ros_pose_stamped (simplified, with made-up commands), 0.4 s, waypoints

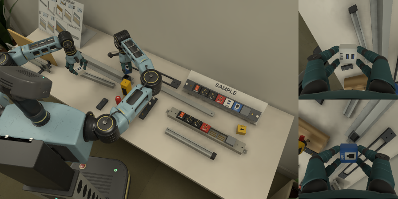R 557 -199 881, 0 -1 -100, 97 25 0, 37, tips 19 -25 130, 19 28 131, -19 27 131, -19 -26 130. L 518 80 880, 0 0 -100, 76 -65 0, 37, tips 19 26 130, 19 -27 131, -19 -27 131, -19 26 130. Base. Camera -296 -473 1902, 53 10 -84, 13 -99 -3
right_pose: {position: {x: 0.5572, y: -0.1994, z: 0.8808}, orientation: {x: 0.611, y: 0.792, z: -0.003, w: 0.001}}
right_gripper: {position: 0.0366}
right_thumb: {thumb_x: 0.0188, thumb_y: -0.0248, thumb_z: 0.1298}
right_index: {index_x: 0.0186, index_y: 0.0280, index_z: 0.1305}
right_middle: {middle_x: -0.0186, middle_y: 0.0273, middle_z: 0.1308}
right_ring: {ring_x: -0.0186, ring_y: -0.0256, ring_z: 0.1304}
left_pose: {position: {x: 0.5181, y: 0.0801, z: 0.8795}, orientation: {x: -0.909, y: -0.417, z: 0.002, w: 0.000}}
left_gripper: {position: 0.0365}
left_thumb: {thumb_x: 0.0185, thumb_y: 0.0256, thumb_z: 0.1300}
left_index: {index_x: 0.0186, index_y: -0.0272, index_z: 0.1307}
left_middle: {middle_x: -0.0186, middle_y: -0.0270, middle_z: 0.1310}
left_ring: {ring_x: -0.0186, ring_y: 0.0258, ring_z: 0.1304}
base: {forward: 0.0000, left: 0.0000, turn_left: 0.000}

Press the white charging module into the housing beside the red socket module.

right_pose: {position: {x: 0.5565, y: -0.2000, z: 0.8809}, orientation: {x: 0.611, y: 0.792, z: -0.002, w: 0.001}}
right_gripper: {position: 0.0219}
right_thumb: {thumb_x: 0.0189, thumb_y: 0.0081, thumb_z: 0.1129}
right_index: {index_x: 0.0186, index_y: -0.0231, index_z: 0.0977}
right_middle: {middle_x: -0.0186, middle_y: -0.0236, middle_z: 0.0968}
right_ring: {ring_x: -0.0186, ring_y: 0.0222, ring_z: 0.0995}
left_pose: {position: {x: 0.5183, y: 0.0793, z: 0.8801}, orientation: {x: -0.909, y: -0.417, z: 0.001, w: 0.000}}
left_gripper: {position: 0.0216}
left_thumb: {thumb_x: 0.0185, thumb_y: -0.0075, thumb_z: 0.1140}
left_index: {index_x: 0.0186, index_y: 0.0237, index_z: 0.0977}
left_middle: {middle_x: -0.0186, middle_y: 0.0238, middle_z: 0.0972}
left_ring: {ring_x: -0.0186, ring_y: -0.0230, ring_z: 0.0983}
base: {forward: 0.0150, left: -0.0922, turn_left: -0.158}
